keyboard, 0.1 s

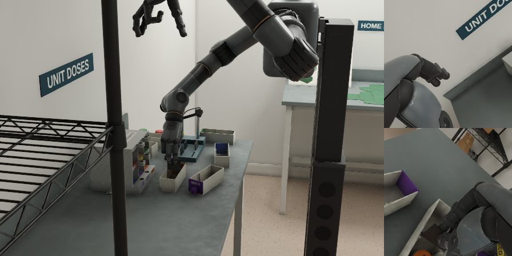R -64 683 1707, -2 100 -4, -21 -4 -98, 0, tips 17 39 123, 24 54 125, 6 54 125, -14 43 56. L -82 183 1368, 0 100 0, 98 0 -21, 96, tips 17 13 122, 29 -106 123, 6 -107 125, -13 -40 67. Base. Camera 771, 0 31 95, 100 0 0

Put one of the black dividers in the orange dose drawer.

R> f6
